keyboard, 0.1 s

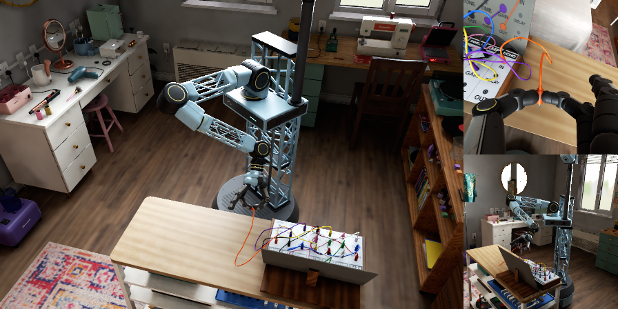R 90 1267 1151, -13 67 -73, -99 -17 2, 3, tips 0 -15 158, 30 98 175, 0 11 161, -30 98 175. Base. Camera 1410, 0 63 77, 100 0 0

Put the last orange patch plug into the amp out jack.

> d18 s4 k5 q1 l2 x3
